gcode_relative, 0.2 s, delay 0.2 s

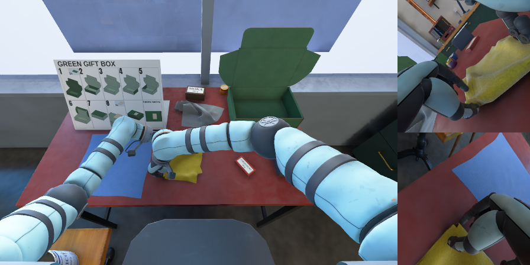R 347 128 825, 0 -34 -94, 0 94 -34, 15, tips 13 20 104, 12 59 105, 5 36 62. L 460 108 826, 1 -35 -94, -1 94 -35, 15, tips 13 -20 105, 13 -59 105, 5 -36 62. Base. Head 0 52. Camera 88 1 1464, 58 0 -81, 0 -100 0

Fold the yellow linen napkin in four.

T1 G91 G1 X0.1 Y0.4 Z0.9 A0.0 B0.0 C0.0 S15.6
T2 G91 G1 X0.0 Y0.3 Z0.7 A0.0 B0.0 C0.0 S15.2
